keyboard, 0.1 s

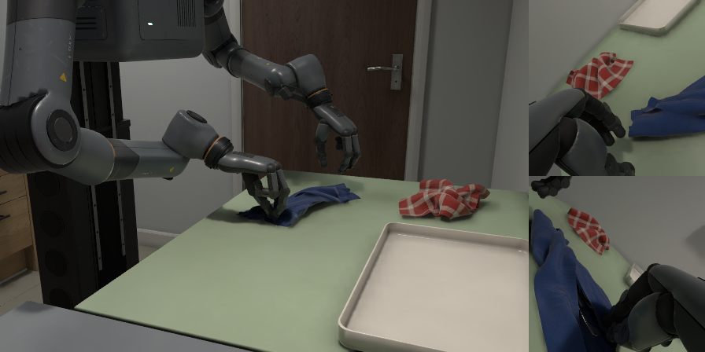R 19 309 906, 34 93 -15, 92 -36 -17, 0, tips 15 39 124, 24 49 124, 6 50 125, -13 42 57. L 157 270 1111, -7 100 2, -83 -7 55, 31, tips 17 -23 124, 26 -70 125, 6 -71 125, -13 -40 67. Base. Camera 333, 0 26 97, 100 0 0

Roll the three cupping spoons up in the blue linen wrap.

R> z18 thumb 0 -10 1 index 1 7 0 middle 0 7 1 ring 0 0 2 L> x1
